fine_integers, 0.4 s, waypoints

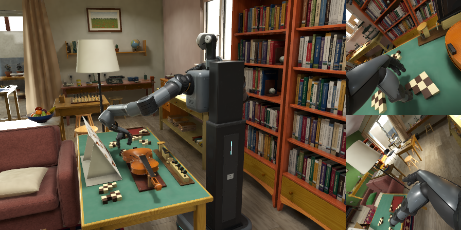R 518 -130 462, -11 94 -32, 95 0 -30, 96, tips 17 -13 122, 29 106 124, 6 107 125, -18 107 121. L 248 524 56, 2 0 -100, -32 95 0, 60, tips 17 -9 123, 27 -85 125, 6 -85 125, -13 -40 67. Camera -1361 962 661, 87 -43 -25, -45 -89 -2
51791,-12976,46168,-15388,-12412,-7580,9600,1684,-1268,12194,2906,10595,12350,560,10698,12462,-1797,10677,12109,24840,52360,5616,-5138,30812,-26,5955,1661,-875,12325,2700,-8465,12467,560,-8495,12467,-1308,-4000,6698

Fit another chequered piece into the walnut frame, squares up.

51836,-13012,46139,-15382,-12412,-7572,9600,1682,-1267,12195,2905,10593,12350,560,10697,12462,-1797,10676,12109,23807,53251,4712,-5364,30844,93,5932,1673,-887,12325,2675,-8435,12461,560,-8511,12470,-1345,-4071,6680
